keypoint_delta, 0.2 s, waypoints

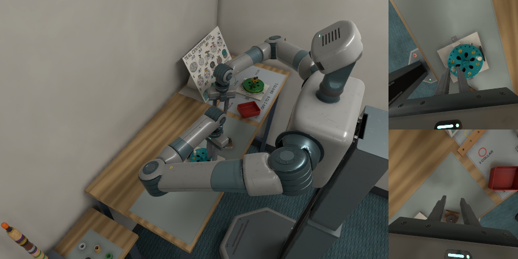R 127 1035 1069, 0 100 0, 99 0 15, 45. L 77 1046 795, 0 100 0, -70 0 72, 20. Base. Camera 1139, 0 73 68, 100 1 0

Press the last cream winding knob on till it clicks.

R500500499500500500500500501 L499519500498500506505500499 B500500500
